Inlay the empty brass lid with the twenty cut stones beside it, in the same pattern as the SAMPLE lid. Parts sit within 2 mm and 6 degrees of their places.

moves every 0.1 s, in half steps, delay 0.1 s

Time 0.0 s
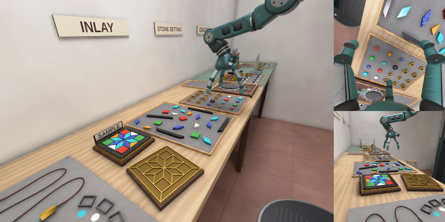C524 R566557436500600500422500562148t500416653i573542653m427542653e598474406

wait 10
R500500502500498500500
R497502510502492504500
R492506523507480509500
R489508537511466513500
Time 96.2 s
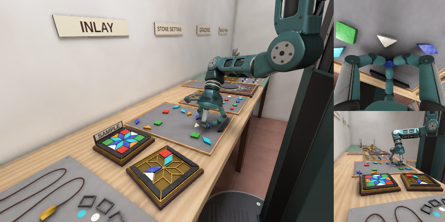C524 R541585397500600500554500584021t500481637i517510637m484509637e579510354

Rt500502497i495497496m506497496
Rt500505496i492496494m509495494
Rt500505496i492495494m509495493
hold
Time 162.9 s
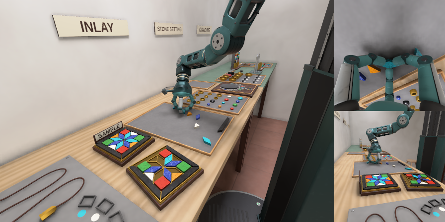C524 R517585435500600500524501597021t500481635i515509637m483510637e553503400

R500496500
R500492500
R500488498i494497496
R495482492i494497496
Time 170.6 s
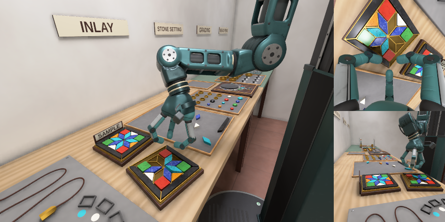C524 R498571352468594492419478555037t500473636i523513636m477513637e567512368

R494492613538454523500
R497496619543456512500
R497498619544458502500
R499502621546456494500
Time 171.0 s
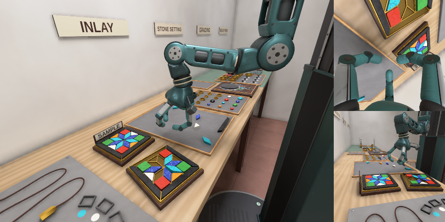C524 R497569375456590503412456518037t500473636i523513636m477513637e572512368

R501504622541454482500
R505508622535452471500
R508512624527450461500
R510514626518446458500
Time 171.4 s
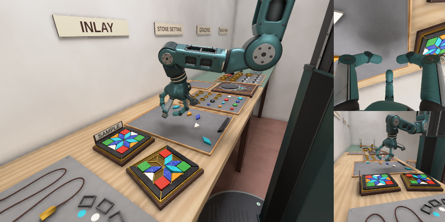C524 R498570400466593513407470477037t500473636i523513636m477513637e566511370

R512514625508442457500
R516514625500440458500
R519510619495440464500
R523504612491442473500
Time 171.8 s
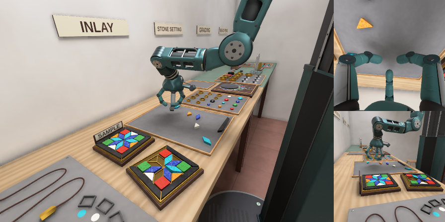C524 R502573425490599506420496440037t500473636i523513636m477513637e553509378

R523500598493446485500
R522500584497452492500
R518510565500462498500
R513518549502470500500
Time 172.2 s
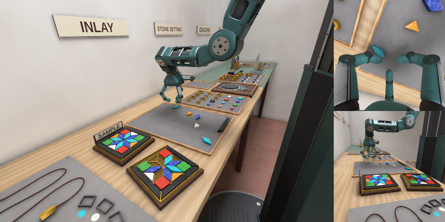C524 R507574444500600499446499416037t500473636i523513636m477513637e548506387

R507528531502480500500
R504532518502488500500
R501528508
R500518502
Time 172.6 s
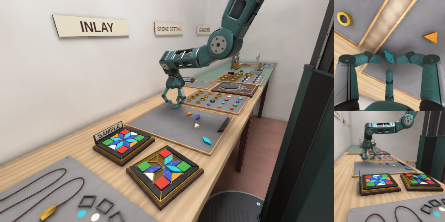C524 R509580450501600499457500410037t500473636i523513636m477513637e548505391

R500508500
hold
hold
hold
hold
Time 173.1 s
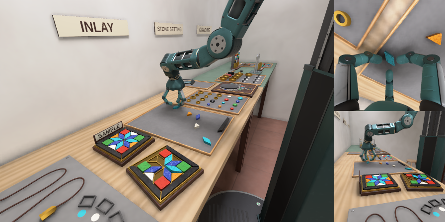C524 R509581450500600500457500410037t500473636i523513636m477513637e548505391

R498512500500498500500t500506500i496498500m505497500
R498522500
R498522500i496498500
R500512500t500503500i496498500m505497500
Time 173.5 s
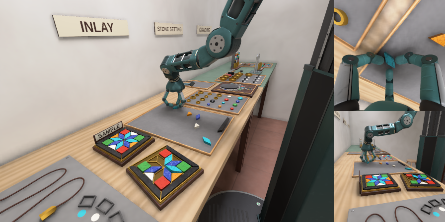C524 R509584450500600500458500409029t500478636i520512636m481511637e547505392

Rt500503500i496498500m505497500
Rt500503500i496498500
R500500500t500504500i496498500m505497500
Rt500499500i499500500m501499499
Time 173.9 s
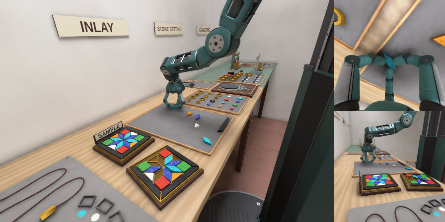C524 R509585450500600500458500409021t500481637i517510637m485509637e546504392

Rt500501498i496498497m504498497
Rt500504496i493496495m507496494
Rt500506496i491495494m509495493
Rt500505497
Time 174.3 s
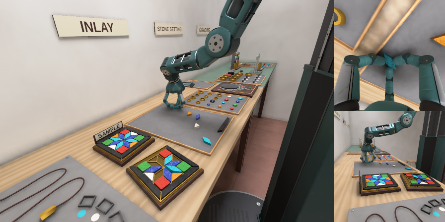C524 R509585450500600500458500409020t500481636i517510637m485509637e546504392

Rt500502499i493496496m506497496
hold
hold
R500500500
R500498500
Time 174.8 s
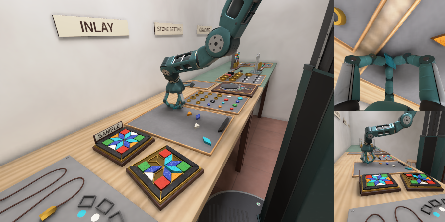C524 R509585450500600500458500409020t500482636i517510637m486508636e546504392

R500492500
R500486498i492495495m505498497
R499482492m505498497
R498480478m505498497
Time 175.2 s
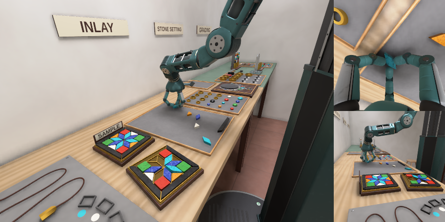C524 R509583450500600500458500409020t500482636i517510637m486508636e547505392

R492478453m505498497
R487478425502498500500m505498497
R485480401502496500500t500502499i491495494m506498497
R484482389502496498500t500503498m507497496
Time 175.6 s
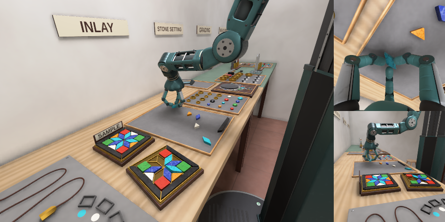C524 R507579439500600501459501409020t500482636i517510637m486508636e551507385

R483486385502494498500i490494493m507497496
R481490385500490498500t500504498m508497496
R481494385500488498500m508497495
R481494385500486498500m508497495
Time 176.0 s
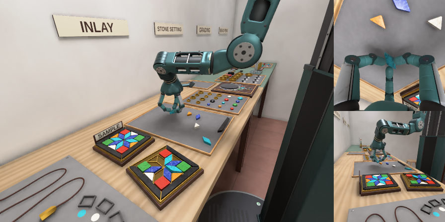C524 R503576415501600503464503407020t500482636i517510637m486508637e557510375

R481496385500484498500m508497495
R481498385500482498500m508497495
R481500385500482498500m508497495
R481502385500480498500m508497495
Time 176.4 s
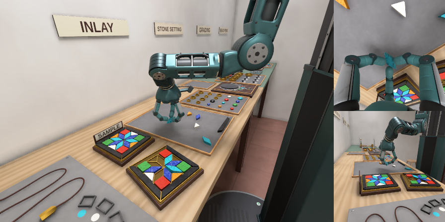C524 R500575392502600505475505403020t500482636i517510637m486508637e560511369

R479504383500480498500m508498495
R479506383500480498500m508498495
R479508383498480498500i489494492m508498495
R479508383498480496500m508498495
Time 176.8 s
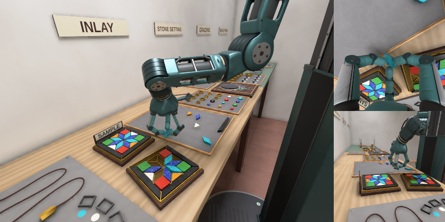C524 R496576368503600506489507401020t500482636i517510637m486508637e557510365

R481506383500482496500m508498495
R481504385500486498500m508498495
R482504389500488498500t500503498m508498495
R482504397500490498500m508498495
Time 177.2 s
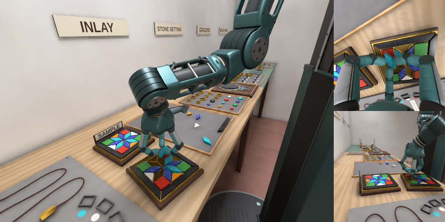C524 R493577344504600507501507400020t500482636i517510637m486508637e548507356

R487504421500492498500m508498495
R493504448m508498495
R496502474t500502498i490495493m507499496
Rt500501499i492495494m505500497
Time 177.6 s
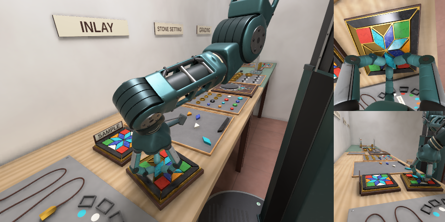C524 R490578329505600508505508400020t500482636i517510637m486508637e540502345

R500500500m505500497
Rm505500498
Ri491495493m505500497
Ri490495493m505500497
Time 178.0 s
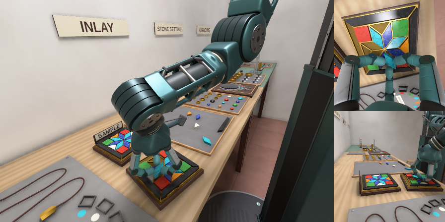C524 R490578329505600508505507400020t500482636i517510636m486508637e539501344

Ri491495494m506500497
Rm506500497
R500500500m506500497
Rm506500497
R500502500m506500497
R500508500500502502500m506500497
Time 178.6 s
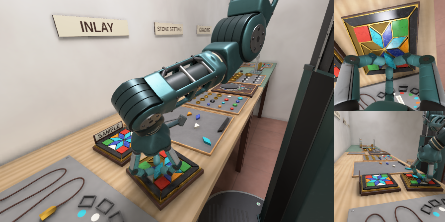C524 R490578329505600508505507400020t500481636i517510636m486508637e539501344

R500512500501506506500m506500497
R500512500m506500497
R500510500m506500497
R498504498m506500497
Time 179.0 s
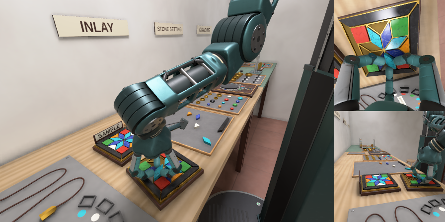C524 R490580329503600508503508400020t500481636i517510636m486508637e539501344

R497500494m506500497
R498502496496500502500m506500497
R500502500490500505500m506500497
R500502502489500507500m506500497
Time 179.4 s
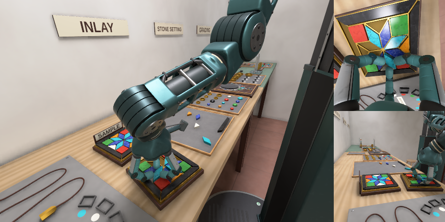C524 R490581328502600507502507400020t500481636i517510636m486508637e539501344

R502502504490500505500m505500498
Rm505500498
R500500502m505500498
Rm505500498
